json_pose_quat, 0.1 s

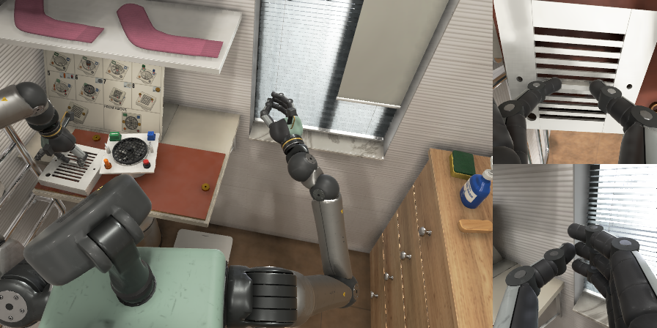R 635 -260 230, 95 30 10, 30 -95 8, 0, tips 0 -8 144, 23 2 146, 0 6 147, -23 2 146. L 533 348 57, 10 -2 -99, -23 -97 -1, 30, tips 0 25 145, 23 -100 132, 0 -22 147, -23 -102 129. Base. Camera -184 -181 944, 63 -1 -77, 2 -100 2
{"right": {"position": [0.635, -0.260, 0.230], "rotation": [0.087, -0.659, -0.129, -0.736], "gripper": 0.000, "thumb": [0.000, -0.008, 0.144], "index": [0.023, 0.002, 0.146], "middle": [0.000, 0.006, 0.147], "ring": [-0.023, 0.002, 0.146]}, "left": {"position": [0.533, 0.348, 0.057], "rotation": [0.002, 0.992, -0.115, 0.052], "gripper": 0.030, "thumb": [0.000, 0.025, 0.145], "index": [0.023, -0.100, 0.132], "middle": [0.000, -0.022, 0.147], "ring": [-0.023, -0.102, 0.129]}, "base": [0.000, 0.000, 0.000]}

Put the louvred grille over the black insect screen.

{"right": {"rotation": [0.087, -0.658, -0.129, -0.737], "thumb": [0.000, -0.006, 0.143], "middle": [0.000, 0.003, 0.145]}, "left": {"position": [0.533, 0.347, 0.057], "gripper": 0.014, "thumb": [0.000, 0.020, 0.143], "index": [0.023, -0.100, 0.131], "middle": [0.000, -0.012, 0.144], "ring": [-0.023, -0.099, 0.132]}}
